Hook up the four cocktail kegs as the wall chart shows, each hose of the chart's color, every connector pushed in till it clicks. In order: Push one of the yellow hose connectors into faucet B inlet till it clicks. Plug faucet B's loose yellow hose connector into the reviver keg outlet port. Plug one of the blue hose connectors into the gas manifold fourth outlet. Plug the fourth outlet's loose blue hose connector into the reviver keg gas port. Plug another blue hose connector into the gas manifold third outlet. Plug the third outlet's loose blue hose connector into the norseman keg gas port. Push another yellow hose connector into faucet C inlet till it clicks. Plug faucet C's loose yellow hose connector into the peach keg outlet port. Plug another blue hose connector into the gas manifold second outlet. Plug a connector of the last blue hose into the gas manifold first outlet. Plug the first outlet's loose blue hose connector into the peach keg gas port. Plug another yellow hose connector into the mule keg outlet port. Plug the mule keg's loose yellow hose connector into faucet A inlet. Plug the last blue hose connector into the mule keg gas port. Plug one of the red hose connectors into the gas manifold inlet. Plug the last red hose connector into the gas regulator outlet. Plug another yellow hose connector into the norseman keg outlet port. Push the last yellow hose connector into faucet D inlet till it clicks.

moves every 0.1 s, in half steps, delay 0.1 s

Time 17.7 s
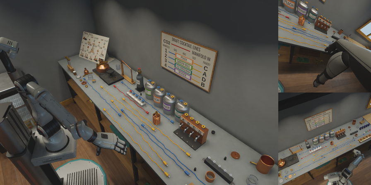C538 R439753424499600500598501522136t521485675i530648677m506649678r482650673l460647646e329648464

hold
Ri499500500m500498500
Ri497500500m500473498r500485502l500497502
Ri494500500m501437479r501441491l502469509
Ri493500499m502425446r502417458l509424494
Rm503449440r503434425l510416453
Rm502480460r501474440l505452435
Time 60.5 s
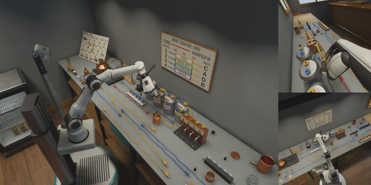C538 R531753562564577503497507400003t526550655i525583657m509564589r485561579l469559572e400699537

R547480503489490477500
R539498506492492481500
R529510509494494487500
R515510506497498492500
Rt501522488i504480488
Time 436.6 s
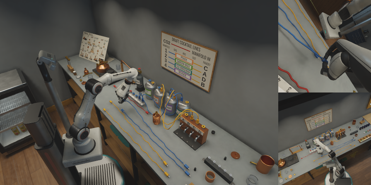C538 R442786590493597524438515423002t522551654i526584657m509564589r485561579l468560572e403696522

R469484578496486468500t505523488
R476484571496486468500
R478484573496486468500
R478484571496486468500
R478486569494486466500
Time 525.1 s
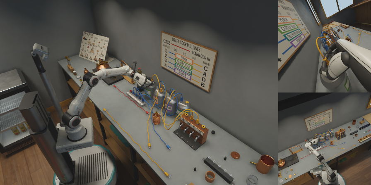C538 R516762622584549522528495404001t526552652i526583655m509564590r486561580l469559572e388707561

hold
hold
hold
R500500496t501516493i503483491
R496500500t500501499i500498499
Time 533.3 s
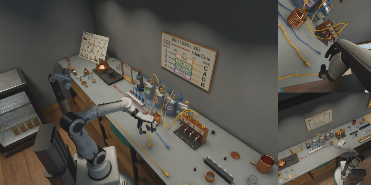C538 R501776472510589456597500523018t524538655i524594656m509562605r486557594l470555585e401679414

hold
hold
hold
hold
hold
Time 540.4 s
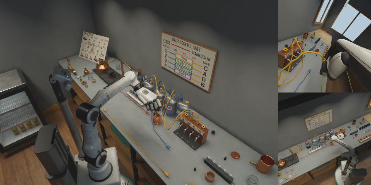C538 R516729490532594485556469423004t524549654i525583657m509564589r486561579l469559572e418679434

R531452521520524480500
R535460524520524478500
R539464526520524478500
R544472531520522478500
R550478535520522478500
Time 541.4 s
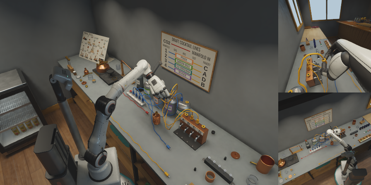C538 R546718511564577497505491401004t524549654i525583657m509564589r486561579l469559572e439691462

R567508543520520478500
R539522524512512485500
R510538503505504491500
R492550497499502492500
R484564504499506492500
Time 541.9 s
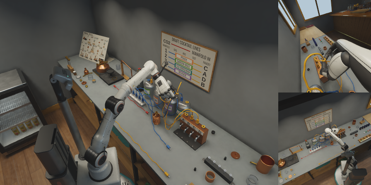C538 R555726516573568495493500400004t524549654i525583657m509564589r486561579l469559572e446699471

R489578511497508494500
R497584508495508494500t504522489i505479487
R509578489498504498500t503518491i503482490m500500499r499501499l500501499
R517570468502500502500t503513494i503486493m500501498r499501498
R522554467504496504500i503487493m500500499r500501499
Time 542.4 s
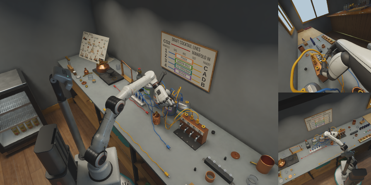C538 R556747515575565490488499401004t524549654i525583657m509565588r485562578l468560571e447700472

R524546481502496504500t503515493i503485492
R524538497t503518491i503482490m500499501r500500501l501499501
R521528504t503517492i503483491
R508510503t502513494i502487493r499500500l501500500
R500500500t502512494
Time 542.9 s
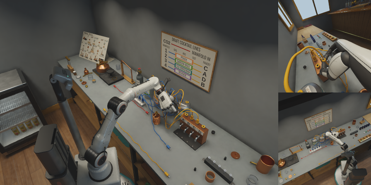C538 R562757514574567492489500401003t525549654i525583657m509564588r486562579l468560572e450703473

Rt502510495i502489494
hold
Rl501500501
hold
R498496496
hold
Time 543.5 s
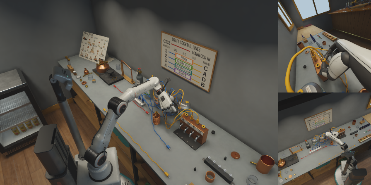C538 R562757514574567492489500401004t525548654i525583657m509564588r485562579l469560572e450703473

R498496498
hold
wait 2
R518498500
R540500501
R550504500t502512495m500500501
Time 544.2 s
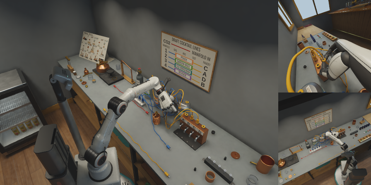C538 R565757515574567492489500401004t525548654i525583657m509564588r485562579l469560572e453706474

R546504497t501515493i503485492
R537502490500498498500t502518492i504482491
R528506481500498496500t502520491i504480489
R516512482500498496500t503522489i503478487
R507518489t504524488i502475485
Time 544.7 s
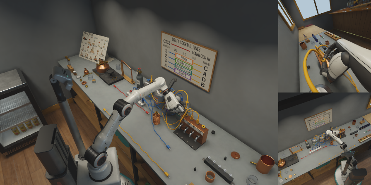C538 R575759513575566492490499401002t523550654i530582657m509564589r485562579l469560572e458710475

Rt504520490i501479487m500500499
R498502496t504516493i502482490m500501497r500501498l500500498
Rt504513494i503485492
Rt504512495i503486493m500500499r500500499l500500499
Rm500500501r500500501l501500501
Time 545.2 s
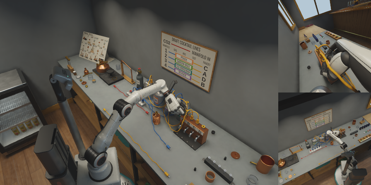C538 R576761512575566492490499401004t523549655i525583658m509565586r485562577l468560570e458710475

hold
R500500498
R502504498m500499501r500499500l501499501
R502506498
R500506498
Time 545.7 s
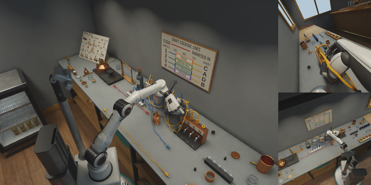C538 R576762512575566492490499401003t523549655i526583658m509564588r486561579l468559572e458710475

R498506498
R498506496t502513494i502486492m500500501
R500504496t503516493i503483491
Rt502514494i502485492
Rt503516493i503483491
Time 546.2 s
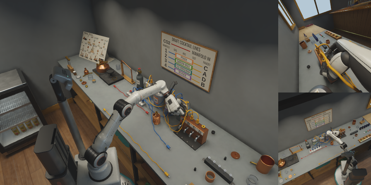C538 R576764513575566492490499400003t524549655i527582658m509564589r486561579l468559572e458711475

Rt503519491i503481489
Rt503521490i504479488
Rt504522489i505478487
Rt504525487i505476485
Rt504526487i505475484
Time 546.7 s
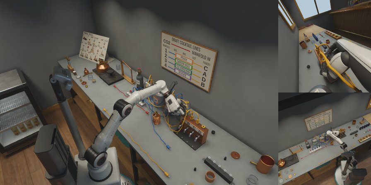C538 R576764512575566492490499401003t523549655i525582658m509564589r486561579l468559572e458711475

Rt504524488i505477486
R500500496t504526487i505475484
R500504496
R500506498
R500506498
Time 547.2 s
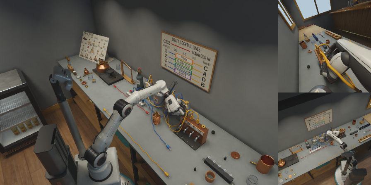C538 R576764512575565492490500401003t523549655i525583658m509564589r486561579l468559572e458711475

R500504498498500500500
hold
hold
R500508496t505530484i506471481
R500516496t506533481i507469478
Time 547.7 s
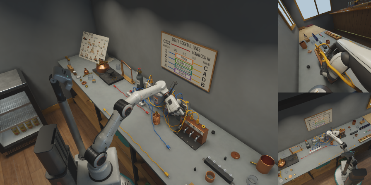C538 R576764512575565491490499401003t523549655i525583658m509564589r486561579l468559572e459711476

R502520498i507468478
R502522498i507468477
R502514498
R500506498
R500502496
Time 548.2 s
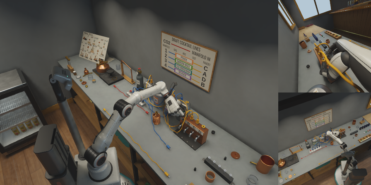C538 R576766512575565492490499401003t524549655i526583658m509564589r486561579l468559572e459711476

hold
hold
R500500498t504530483i506471480m500500501r500500501l500500501
R500498498t502517491i503484489m500499507r500500504l501499502
R500496498496500500500t501502498i500500497m500498512r500497511l501497507
R500496498492500501500t500496500i499506499m500500510r500496512l502497511
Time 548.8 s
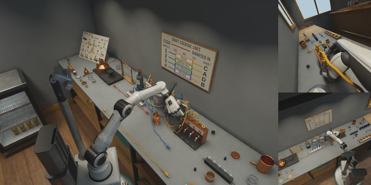C538 R576766512575566491490497401003t524549654i525583657m509562596r486560584l469557575e459712476

R500494498t500495501i499507500m500500507r500498508
R502492498t500495501i499506501m500499505r500499504l501500505
R504494498t500498500m499500503l500500502
R504496498i500502500m499500502
Rt500501500
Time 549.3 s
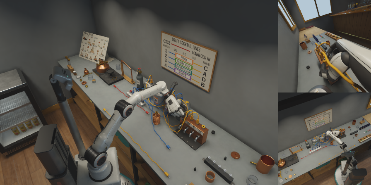C538 R577765512575566489490495401012t524543654i525591657m509562605r486557594l470556585e460713477

R500496496
Ri500499500
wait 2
Ri500499500
Rt500504500i500495500
hold
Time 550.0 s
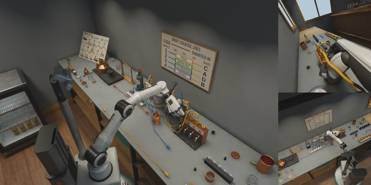C538 R577765512575565489490495401010t524544655i525590657m508562605r486557594l470556585e460713477

Rt500504500i500495500
Rt500498500i501495500
Ri501495500
Rt500499499i500499499
R500498498t502513495i502488494m500500498r500501498l501500498
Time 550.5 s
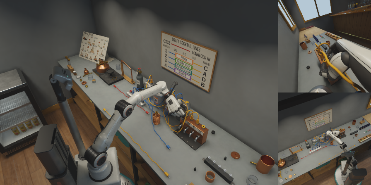C538 R577765512575565489490495401006t524545655i526584657m508561605r486557594l470556585e460713477

Rt503526488i504477486m500500495r500500496l501500496
Rt504532482i506470480r500500496
Rt504531482m500500495r500500496l501501496
Rt504531483m501500496r500500496l501501496
Rm501500496r500501496
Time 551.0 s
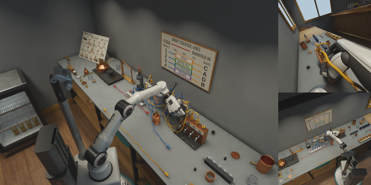C538 R577765512575565489490495401001t524550653i527582656m509562599r486557588l470556579e460713477

Rm500500496r500501496l500501497
Rm500500496r500501496l500501497
Rm500500496r500501496l500501497
Rm500501496l500501497
R498502496r499502498
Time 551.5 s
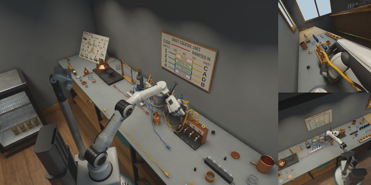C538 R577765512575565489490495401001t524550653i527582656m509562592r486558582l470558574e460713477

R498510498m500502498r499502498l500501498
R498518498
R498528498
R498536498
R498540502
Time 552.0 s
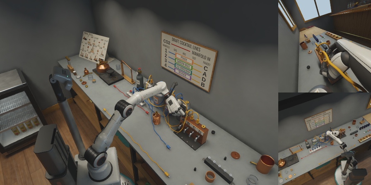C538 R578766512576565489490496401002t525550652i527582655m509564589r486560580l469559572e460713477

R498544504
hold
hold
R498540500
R498530498
R498514496
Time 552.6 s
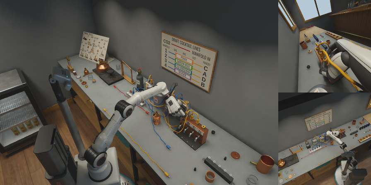C538 R578767512575565490490496401001t527551651i527583655m509564589r486560580l469559572e460714477

R496506496
R496506498
hold
hold
R498502498t502526487i505473483m500500501r500501501l500500501
R500498498t500512495i502487492m500498507r500499505l501500504
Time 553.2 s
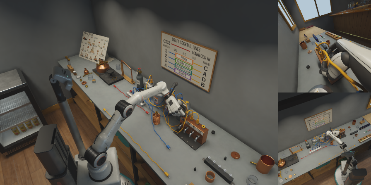C538 R578766512575566489490495401001t526551652i526583656m509564589r486560580l469559572e460714477

Rt499494501i499505499m500497511r500497512l501497510
R498500498t498488503i498511500m500500509r500499508l501498506
R494498499t499487504i498512501m500500509r500500503l500499503
R488496499t499492502i498510502m500500503r500500503l500500502
R476490501t500498500m499500503r500499504
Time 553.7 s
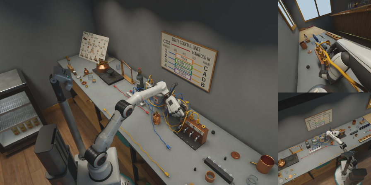C538 R577766513575565489490495401020t524538656i524596656m509562604r486558590l469557581e460713477

R464488502m500500502r500500503l500500502
R458478499t500501499i500500499m500500502r500500502l500500502
R459470493i500497500l501499502
R460464488
R462466488
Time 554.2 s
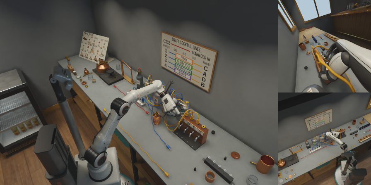C538 R567760512575565489490495401019t524539654i524596657m509562605r486557594l470556584e453705473

R475478491
R491492495
hold
Ri500499499
hold
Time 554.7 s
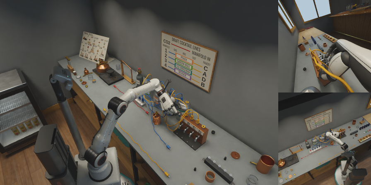C538 R564757511575566489490495401018t524539654i524595657m509562605r486557594l470556584e451703472

hold
hold
hold
hold
hold
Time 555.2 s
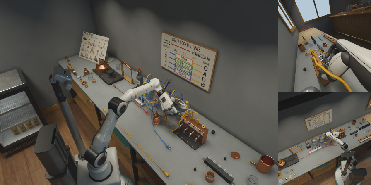C538 R564757511575566489490495401018t524539654i524595656m509562605r486557594l470556584e451703472

hold
hold
hold
hold
hold
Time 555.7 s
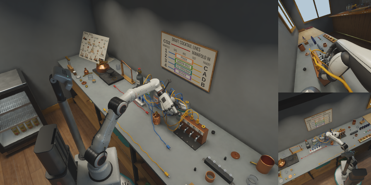C538 R564757511575566489490495401018t524539654i524595656m509562605r486557594l470556584e451703472

R494496497
R477492489
R454484481500498500500
R434476471498496500500
R423472462494492503500
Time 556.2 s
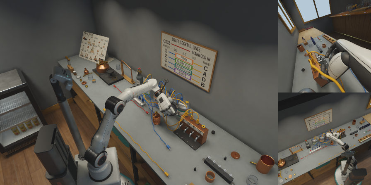C538 R555755508575565490492494400018t524539654i524595656m509562605r486557594l470556584e444696467

R416470451491486507500
R417468443489482509500
R425470438485476510500
R435474437481472512500
R449480439481472512500
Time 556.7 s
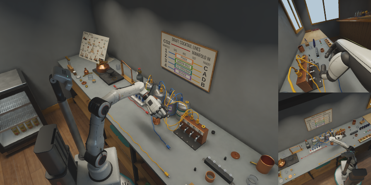C538 R535747493572570498514483402018t524539654i524595656m509562605r486557594l470556584e425681444

R462484444481472512500
R472490447481472512500
R478494450481472512500
R484500451481472512500
R491506453481470512500
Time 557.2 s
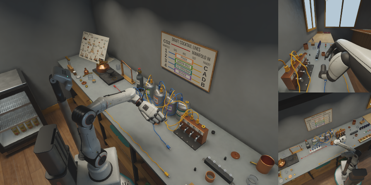C538 R527746480563577504543470415018t524539654i524595656m509562605r486557594l470556584e410678423

R497512454481472514500
R499518456481472514500
R505530459481472514500
R510538461483472514500
R516550464481472514500
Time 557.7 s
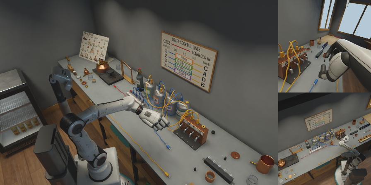C538 R527753469550586506569464437018t524539654i524595656m509562605r486557594l470556584e399680412

R520558466481474514500
R527568471479474514500
R529572475479474514500
R532576480479474514500
R529570487479474512500
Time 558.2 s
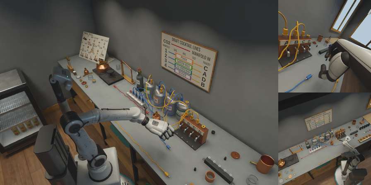C538 R533772461536593500587467464018t524539654i524595656m509562605r486557594l470556584e401679418

R527566493477474513500
R524556497477474511500
R520546502479472510500
R515534506479472508500
R509522509479474508500
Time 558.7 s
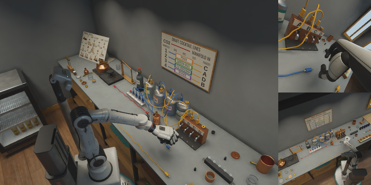C538 R538787460526596488596473495018t524539654i524595656m509562605r486557594l470556584e411678424

R505514511479474508500
R501508512479472508500
R497506512479470508500
R497504512479470508500
R496502515479472508500
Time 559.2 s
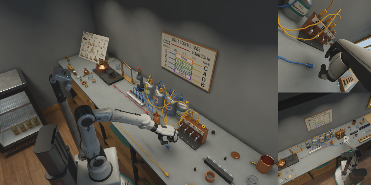C538 R538790463524594474595483526018t524539654i524595656m509562605r486557594l470556584e415678426

R494502515481472508500
R491504513481472508500
R493510511485476508500
R493516511487480506500
R494522505489484505500
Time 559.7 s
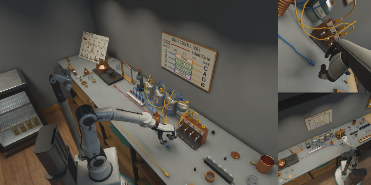C538 R537792466525590464587496550018t524539654i524595656m509562605r486557594l470556584e417678427

R494526503492488505500
R498516500
hold
R498498498500500500500
hold
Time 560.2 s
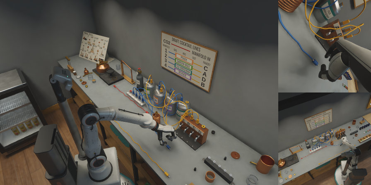C538 R536796467525589462584500555018t524539654i524595656m509562605r486557594l470556584e419679428

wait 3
R500500500
hold
R500500500
hold
hold
R500514496489502495500t500501500i500498500r500500499
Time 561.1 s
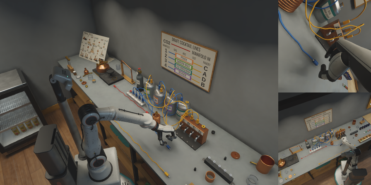C538 R536796467525589462584500555018t524539654i524595656m509562605r486557594l470556584e419679429

R500526496481504488500t501506499i501494498m500500497r500500497l500500498
R498536500476504485500t500503499i500497499m500500499r500500499l501500500
R500538500474502483500t500499501i500501501m500500501r500500501l500500501
R500542500478502484500
R500540500489500491500t500498501
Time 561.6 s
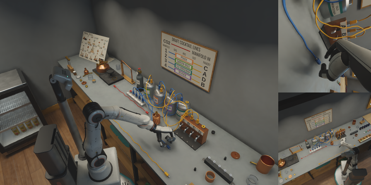C538 R537804466533577445585500552015t524541654i524592656m509561605r486557594l470556584e429681437

R498532500
R498526498
R500518498500500500500
hold
hold
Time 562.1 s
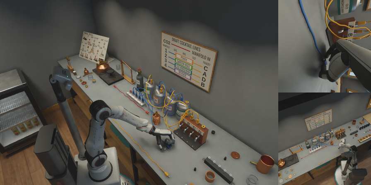C538 R537810466535574443585500552016t523540654i524593656m509562605r486557594l470556585e433682440

Rt501504500i500497500
Rt501506500i500495500
R500502496
Ri501495500
Ri501495500
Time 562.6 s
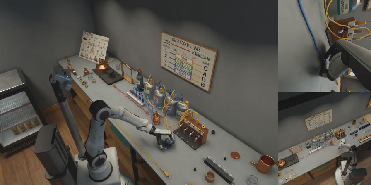C538 R537810466535575443585500552009t524545654i525589656m509561605r486557594l470556585e433682440

Ri501495500
Rt500502500i500495500
Rt500503500i500495500
Rt500503500i500495500
Rt501499500i501495500
